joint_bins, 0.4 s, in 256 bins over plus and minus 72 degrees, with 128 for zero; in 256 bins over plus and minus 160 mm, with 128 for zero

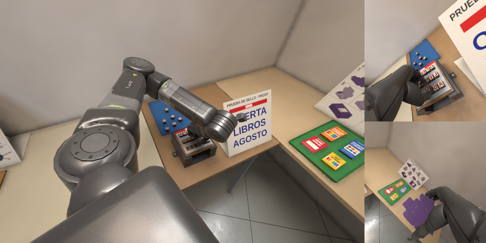R joints 133 21 -81 42 -94 101 -159, 539 -216 647, 0 0 -100, 100 0 0, 96, tips 15 -12 123, 21 106 124, 4 106 125, -13 107 122, -28 104 102. L joints 80 59 -100 131 56 -112 150, 330 313 121, 0 0 -100, -22 -98 0, 5, tips 15 -34 124, 16 -61 125, 6 -45 62, -10 -43 56, -22 -42 51. Torso joints 381. Base. Head 52 47. Camera 41 65 624, 42 54 -73, 79 -61 0

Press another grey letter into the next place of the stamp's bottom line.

128 128 128 128 128 128 128 255 128 128 128 128 128 128 128 128 128 128 128 128 128 128 128 125 127 127 127 126 129 129 0 128 128 128 128 128 128 128 128 128 128 128 128 128 128 128 128 128 128 128 128 128
